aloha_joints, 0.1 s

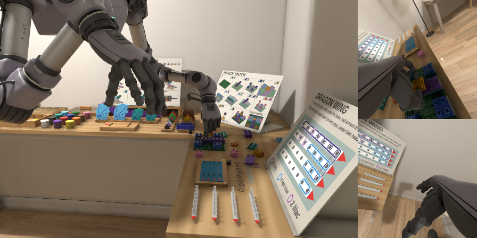R joints 7 24 133 21 -101 16, 450 -330 307, 0 0 -100, 100 0 0, 96, tips 15 -12 123, 26 105 124, 5 106 125, -16 106 122, -40 102 103. L joints -20 33 110 58 -63 -55, 321 334 40, -1 3 -100, -53 84 3, 15, tips 14 -25 109, 23 -65 110, 5 -45 63, -12 -42 56, -28 -40 51. Torso joints 633. Base. Camera 785 -767 414, -46 85 -25, 88 48 -1
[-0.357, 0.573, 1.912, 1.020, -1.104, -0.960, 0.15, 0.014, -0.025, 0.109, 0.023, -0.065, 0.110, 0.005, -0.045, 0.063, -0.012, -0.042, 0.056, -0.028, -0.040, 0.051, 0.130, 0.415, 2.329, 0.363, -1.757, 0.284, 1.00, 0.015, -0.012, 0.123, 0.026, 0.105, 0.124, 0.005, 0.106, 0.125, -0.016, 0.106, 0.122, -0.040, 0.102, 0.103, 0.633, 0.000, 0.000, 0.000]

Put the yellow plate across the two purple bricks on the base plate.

[-0.351, 0.565, 1.895, 1.022, -1.112, -0.978, 0.00, 0.017, -0.043, 0.101, 0.022, -0.049, 0.101, 0.005, -0.044, 0.063, -0.012, -0.042, 0.056, -0.027, -0.040, 0.051, 0.130, 0.414, 2.329, 0.362, -1.758, 0.283, 1.00, 0.015, -0.012, 0.123, 0.026, 0.105, 0.124, 0.005, 0.106, 0.125, -0.016, 0.106, 0.122, -0.040, 0.102, 0.103, 0.633, 0.000, 0.000, 0.000]
